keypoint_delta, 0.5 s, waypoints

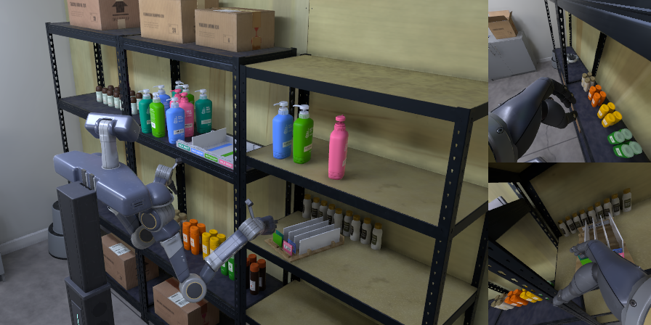R 61 1004 1850, -32 48 82, 93 0 36, 96, tips 15 -12 123, 21 106 124, 4 106 125, -13 107 122, -28 104 102. L -345 1014 2182, 40 84 37, 70 -2 -71, 13, tips 15 -33 124, 24 -61 125, 6 -61 125, -10 -40 66, -21 -39 60. Base. Camera 1139, 0 37 93, 100 0 0

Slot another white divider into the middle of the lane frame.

R499499500 L524615452497501505496499505t500500500i500500500m500500500r500500500l500500501 B500499500
